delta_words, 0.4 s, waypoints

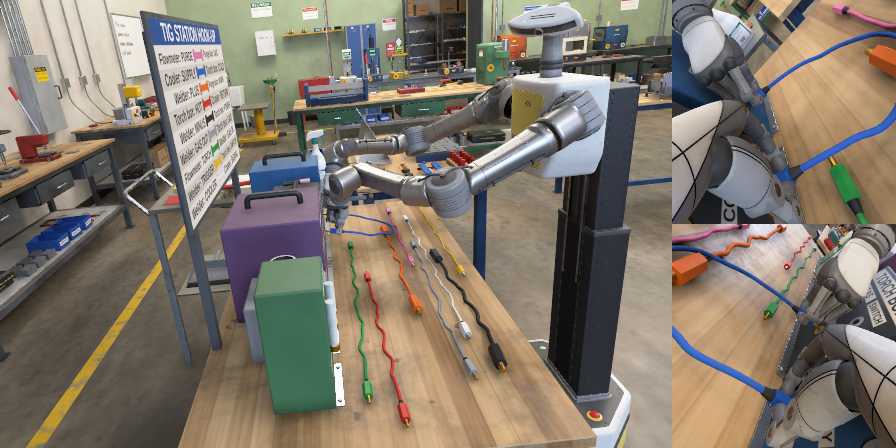R -69 590 1642, -24 97 -1, 0 -1 -100, 1, tips 18 40 122, 19 65 124, 7 48 68, -11 46 60. L -50 593 1469, -19 98 -1, 12 1 -99, 1, tips 18 -38 122, 19 -63 123, 7 -49 68, -11 -47 60. Base. Camera 650, -3 36 93, 100 9 0

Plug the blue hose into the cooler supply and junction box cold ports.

R left 2 up 4 tipleft 1 close 1t506531482i506470479m500499501r500500500 L left 7 up 4 near 1 tipaway 0 close 1t504469483i507529480m500501501r500501500 B500499500
